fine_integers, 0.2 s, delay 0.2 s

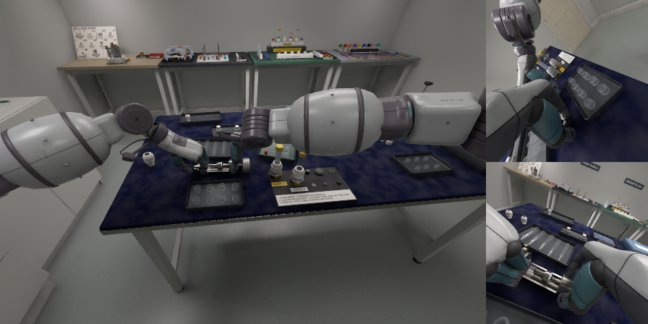R 790 20 39, 0 20 -98, 100 3 0, 24, tips 21 27 153, 22 87 154, 9 56 78. L 752 154 41, 25 -5 -97, 3 100 -4, 13, tips 22 -35 153, 23 -81 155, 9 -55 93. Base. Head -1 40. Camera 258 -2 495, 76 -2 -65, -2 -100 0
78993,1996,3856,-20879,-21423,-2157,2395,2134,2730,15286,2229,8705,15442,874,5624,7830,75211,15390,4129,426,28895,-634,1295,2151,-3469,15317,2336,-8149,15485,862,-5460,9312,0,0,0,-235,7034

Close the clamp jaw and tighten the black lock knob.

78969,2050,3848,-20852,-21449,-2168,886,2390,5875,14376,2762,5510,14434,877,5627,7819,75247,15430,4170,427,28895,-647,559,2151,-3969,15317,2336,-7649,15485,860,-5412,9288,-1,-13,-5,-255,7044
